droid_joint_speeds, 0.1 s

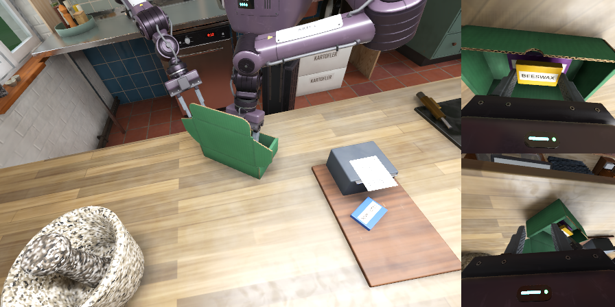R joints 93 53 -104 119 -48 -5 101, 462 -77 115, 23 45 -87, -80 60 10, 46. L joints 82 36 -99 109 -72 -29 158, 485 108 49, 34 0 -94, 2 100 0, 74. Torso joints 814. Base. Camera 874 376 566, -50 -41 -76, -51 85 -13

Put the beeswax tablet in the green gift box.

[0.00, 0.00, 0.00, -0.01, 0.00, 0.00, 0.00, 0.58, -0.10, 0.00, -0.06, -0.06, 0.15, -0.11, -0.09, 0.40, 0.001, 0.000, 0.000, 0.00]
